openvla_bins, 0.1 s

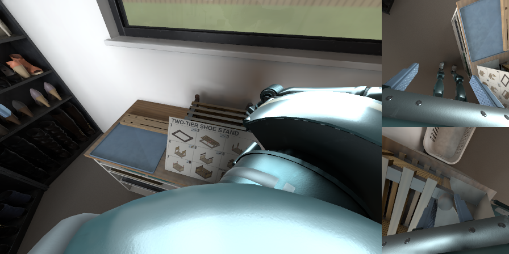R 295 23 616, 0 68 73, 38 68 -63, 37. L -458 -6 252, 0 68 73, 74 -49 46, 110. Base. Head -42 47. Camera 675, 0 -68 -73

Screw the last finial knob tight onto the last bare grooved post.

129 128 128 128 97 95 86 128 128 128 128 128 128 255 128 128 128 128 128
